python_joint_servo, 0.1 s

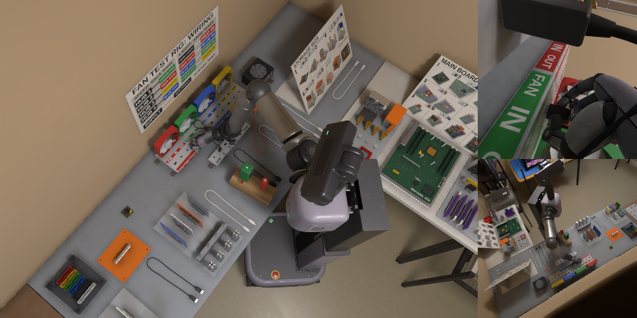R joints 112 59 -4 100 -60 52 -65, 464 -394 837, 64 -45 -62, 66 74 13, 1, tips 14 34 88, 14 58 92, 6 38 53, -8 36 46. Torso joints 826. Base. Camera 375 323 2443, -6 -36 -93, -100 5 5
arm.servo_j([1.954, 1.030, -0.074, 1.745, -1.046, 0.907, -1.131])
arm.gripper.move(0.001)
arm.move_thumb(0.014, 0.034, 0.088)
arm.move_index(0.014, 0.058, 0.092)
arm.move_middle(0.006, 0.038, 0.053)
arm.move_ring(-0.008, 0.036, 0.046)
torso.move(0.826)
base.move(0.000, 0.000, 0.000)

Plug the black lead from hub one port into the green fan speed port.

arm.servo_j([1.937, 1.027, -0.063, 1.738, -1.040, 0.905, -1.132])
arm.gripper.move(0.000)
arm.move_thumb(0.021, 0.059, 0.066)
arm.move_index(0.024, 0.022, 0.061)
arm.move_middle(0.006, 0.038, 0.052)
arm.move_ring(-0.008, 0.036, 0.047)
